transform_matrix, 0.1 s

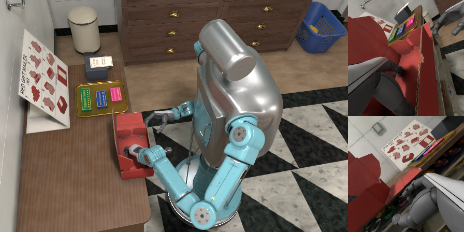R 334 -114 -16, 59 80 -9, 80 -60 0, 47, tips 15 16 124, 21 78 126, 4 78 125. L 436 69 15, 2 -2 -100, -56 83 -3, 96, tips 15 10 122, 22 -106 124, 4 -106 126. Base. Camera 534 763 1234, -20 -59 -78, -97 22 8
right matrix: 0.050 0.803 0.594 0.334 0.071 -0.597 0.799 -0.114 0.996 0.002 -0.087 -0.016; gripper: 0.047; thumb: 0.015 0.016 0.124; index: 0.021 0.078 0.126; middle: 0.004 0.078 0.125
left matrix: -0.830 -0.558 0.023 0.436 -0.558 0.829 -0.023 0.069 -0.006 -0.032 -0.999 0.015; gripper: 0.096; thumb: 0.015 0.010 0.122; index: 0.022 -0.106 0.124; middle: 0.004 -0.106 0.126
base: 0.000 0.000 0.000

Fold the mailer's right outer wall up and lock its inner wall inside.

right matrix: 0.053 0.802 0.594 0.353 0.072 -0.597 0.799 -0.112 0.996 0.000 -0.090 -0.011; thumb: 0.015 0.015 0.124; index: 0.021 0.077 0.126
left matrix: -0.830 -0.558 0.003 0.434 -0.558 0.830 -0.012 0.071 0.004 -0.012 -1.000 0.004; thumb: 0.017 0.006 0.123; middle: 0.005 -0.106 0.126
